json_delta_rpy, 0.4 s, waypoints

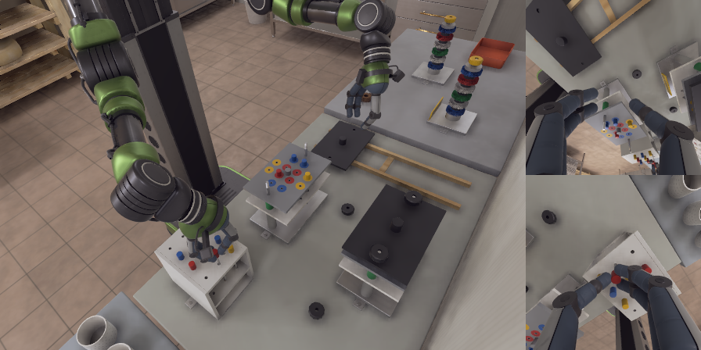R 614 -405 206, 0 0 -100, -56 -83 0, 4, tips 0 -10 145, 12 10 147, -12 11 147. L 667 84 254, -9 -20 -98, 81 -58 4, 43, tips 0 31 145, 12 -29 147, -12 -29 146. Base. Camera 952 -577 800, -49 48 -73, 77 64 -9

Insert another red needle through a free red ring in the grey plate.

{"right": {"position": {"x": -1.0, "y": 0.9, "z": 120.2}, "rotation": {"roll": 0.1, "pitch": 0.2, "yaw": 0.0}, "grip": 0.00, "thumb": {"thumb_x": 0.0, "thumb_y": 9.1, "thumb_z": -4.0}, "index": {"index_x": 0.0, "index_y": -5.2, "index_z": -2.5}, "middle": {"middle_x": 0.0, "middle_y": -7.1, "middle_z": -3.3}}, "left": {"position": {"x": -0.1, "y": 0.0, "z": 0.0}, "grip": 0.35, "thumb": {"thumb_x": 0.0, "thumb_y": 0.2, "thumb_z": 0.0}, "index": {"index_x": 0.0, "index_y": -0.4, "index_z": 0.1}, "middle": {"middle_x": 0.0, "middle_y": 0.5, "middle_z": 0.1}}}
